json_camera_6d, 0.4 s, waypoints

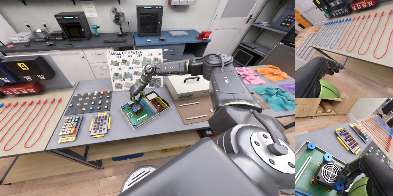R -64 19 645, -1 67 74, -89 33 -31, 8, tips 12 33 123, 27 59 126, 5 53 123, -10 43 56, -22 41 51. L -567 245 254, 0 67 74, 89 34 -31, 96, tips 15 12 123, 21 -106 124, 4 -106 125, -13 -107 122, -28 -104 102. Base. Head -28 48. Camera 574, 0 -67 -74
{"right": {"position": [-0.064, 0.019, 0.645], "rotation": [0.450, 0.665, -0.596, -0.893, 0.330, -0.306], "gripper": 0.008, "thumb": [0.012, 0.033, 0.123], "index": [0.027, 0.059, 0.126], "middle": [0.005, 0.053, 0.123], "ring": [-0.010, 0.043, 0.056], "little": [-0.022, 0.041, 0.051]}, "left": {"position": [-0.567, 0.245, 0.254], "rotation": [0.460, -0.660, 0.594, 0.888, 0.339, -0.310], "gripper": 0.096, "thumb": [0.015, 0.012, 0.123], "index": [0.021, -0.106, 0.124], "middle": [0.004, -0.106, 0.125], "ring": [-0.013, -0.107, 0.122], "little": [-0.028, -0.104, 0.102]}, "base": [0.000, 0.000, 0.000], "head": [-0.490, 0.837]}

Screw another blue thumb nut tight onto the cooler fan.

{"right": {"position": [-0.064, 0.021, 0.643], "rotation": [0.449, 0.662, -0.600, -0.893, 0.332, -0.303], "gripper": 0.020, "thumb": [0.013, 0.025, 0.124], "index": [0.025, 0.068, 0.126], "middle": [0.005, 0.061, 0.123], "ring": [-0.010, 0.042, 0.056], "little": [-0.021, 0.041, 0.052]}, "left": {"position": [-0.567, 0.246, 0.254], "rotation": [0.460, -0.660, 0.594, 0.888, 0.340, -0.309], "gripper": 0.096, "thumb": [0.015, 0.012, 0.123], "index": [0.021, -0.106, 0.124], "middle": [0.004, -0.106, 0.125], "ring": [-0.013, -0.107, 0.122], "little": [-0.028, -0.104, 0.102]}, "base": [0.000, 0.000, 0.000], "head": [-0.483, 0.837]}
